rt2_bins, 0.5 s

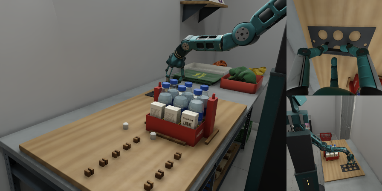R -44 -579 113, -1 -17 -99, 54 83 -15, 39, tips 0 -29 152, 24 14 152, -24 14 152. Base. Camera 1046 -82 434, -80 -50 -32, -54 84 3

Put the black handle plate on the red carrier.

0 128 128 120 127 129 128 193 128 126 130 134 131 132 122 131 132 128 128 128
